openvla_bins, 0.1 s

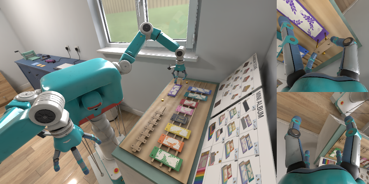R -205 216 452, 12 82 56, 79 -41 45, 126, tips 0 -73 123, 72 0 123, 0 72 123, -72 0 123. L 330 -114 1052, 13 82 56, -83 -22 51, 55, tips 0 35 123, 91 0 113, 0 -34 123, -92 0 112. Base. Camera 611, -13 -82 -56

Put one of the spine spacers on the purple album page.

128 128 128 128 128 128 255 128 128 128 128 128 128 128 128 128 128 128 128 128 131 128 128 128 128 81 128 128 128 128 128 128 128 128 128 128 128 128 128 128 128
